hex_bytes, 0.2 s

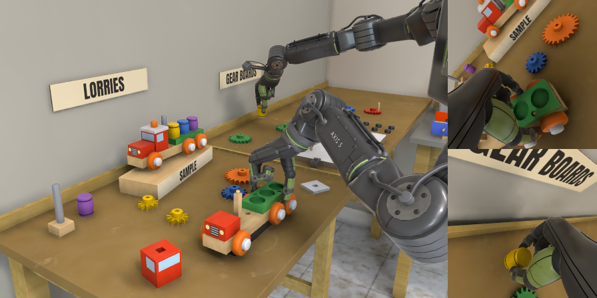R 140 372 1493, 0 100 0, -23 0 97, 17, tips 15 25 124, 15 69 125, 6 45 62, -10 42 56, -22 41 51. L 99 383 807, -3 100 -3, 82 1 -58, 40, tips 14 -10 124, 15 -85 126, 7 -44 67, -10 -43 59, -22 -40 54. Base. Camera 1244, 0 34 94, 100 -1 0

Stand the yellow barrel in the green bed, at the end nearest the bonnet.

81B7B27F98057FE7D5FBA8008008008008008008008008008008008008008008008008007EE80080080095B80080080080080D80180080C82B80182782880281181B800800800
